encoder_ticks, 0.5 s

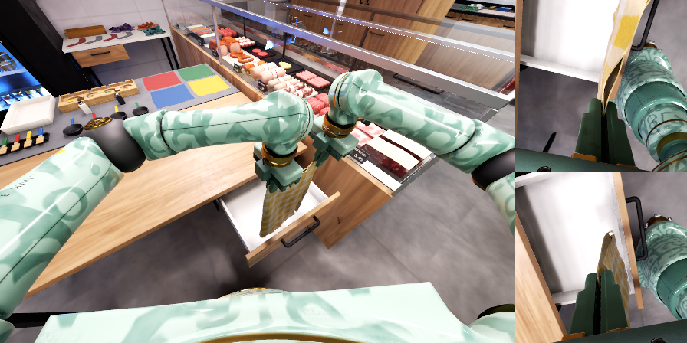R joints 73 46 -66 113 120 -123 -15, 440 -206 1064, 6 4 -100, -87 -48 -7, 3. L joints 83 2 -82 99 123 -126 79, 362 -59 1065, 4 3 -100, -87 -49 -5, 3. Torso joints 408. Base. Head -4 52. Camera 119 -6 1438, 62 -4 -78, -7 -100 0
2875,2575,1296,3328,3413,647,1883,3,2995,2065,1113,3172,3444,615,2948,3,408,0,0,2048,2002,2635

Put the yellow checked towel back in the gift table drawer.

2964,2605,1199,3355,3396,737,1859,2,3173,2067,957,3191,3443,867,2856,1,362,0,0,2048,2002,2635
